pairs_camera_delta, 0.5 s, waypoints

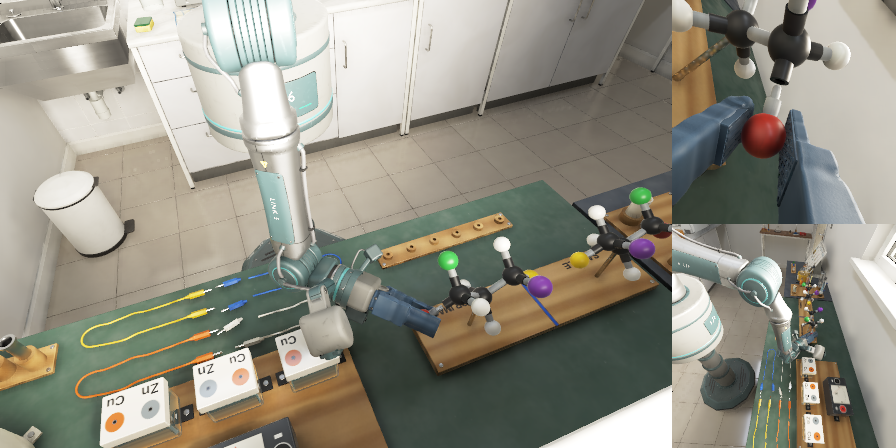R 152 162 612, 90 37 -23, -27 6 -96, 26. Base. Camera 683, -4 -68 -73

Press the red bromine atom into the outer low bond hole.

position x=+16 y=-13 z=-5 rotation rx=-0.2 ry=+0.0 rz=-0.2 grip=-26 | base forward=+0 left=+0 turn_left=+0.0
